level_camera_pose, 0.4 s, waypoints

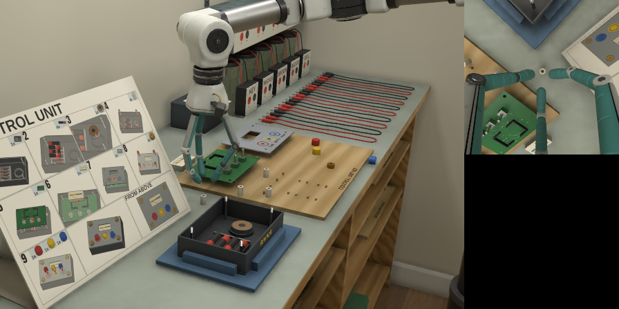R -32 549 1237, 0 100 0, -98 0 19, 25, tips 0 -18 199, 16 10 200, -17 9 199. Base. Camera 616, 2 37 93, 100 -5 0
R492637559500600500402500519025t500500500i500500500m500500500 B500500500

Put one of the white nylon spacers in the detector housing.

R492649559501600500402501519025
